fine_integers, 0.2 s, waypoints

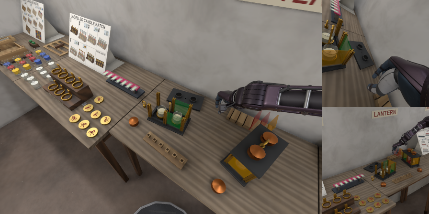R 512 -208 144, 4 0 -100, 99 17 4, 7, tips 12 25 105, 13 54 105, 5 36 61, -9 34 55, -18 33 49. Base. Head 4 50. Camera 128 2 591, 64 5 -76, 7 -100 0
51214,-20776,14433,20083,23755,364,747,1231,2505,10452,1296,5387,10547,545,3637,6120,-857,3413,5450,-1814,3316,4949,0,0,0,691,8689

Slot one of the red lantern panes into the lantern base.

51849,-25815,14424,17685,25648,225,750,1229,2515,10451,1265,5458,10550,544,3634,6257,-859,3416,5519,-1795,3325,4939,2,5,0,688,8689
